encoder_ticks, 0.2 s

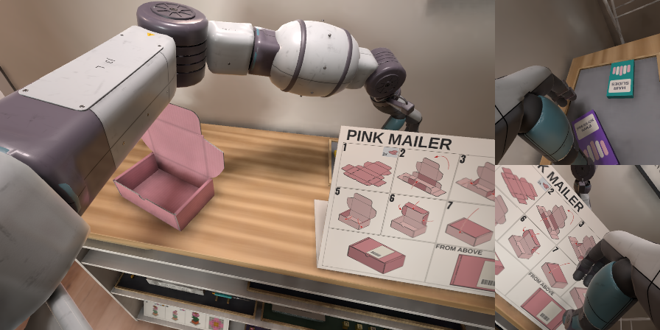R joints 97 64 -56 137 60 -75 32, 606 -180 207, 22 -9 -97, 81 57 13, 51, tips 21 22 153, 30 94 154, 6 94 155. L joints 124 33 -104 81 83 -44 21, 905 70 80, 0 0 -100, -85 53 1, 119, tips 21 14 152, 30 -131 153, 5 -131 154. Torso joints 412. Base. Head 38 42. Camera 209 51 511, 59 46 -67, 61 -79 0
3151,2779,1416,3608,2734,1193,2410,51,21,22,153,30,94,154,6,94,155,3460,2422,862,2968,2995,1544,2288,119,21,14,152,30,-131,153,5,-131,154,412,0,0,2048,2480,2527

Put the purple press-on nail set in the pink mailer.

3151,2780,1416,3609,2735,1193,2410,52,22,22,153,30,94,154,6,94,155,3445,2418,838,2969,2966,1579,2319,119,21,14,152,30,-130,154,5,-131,155,412,0,0,2048,2479,2526
